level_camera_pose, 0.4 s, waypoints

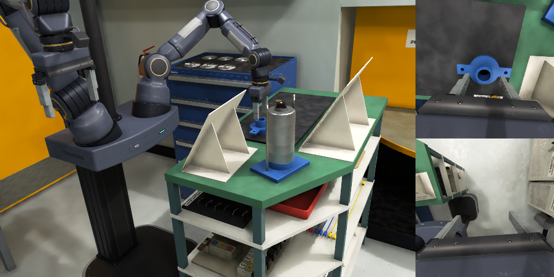R -323 236 757, 0 100 0, -54 0 -84, 110. L 177 514 1338, 0 100 0, -54 0 -84, 68. Base. Camera 1453, -3 42 91, 100 7 0
R419559439500600500446500416110 L544629584500600500446500416068 B500500500

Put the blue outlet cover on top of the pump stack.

L544637585500600500446500416068
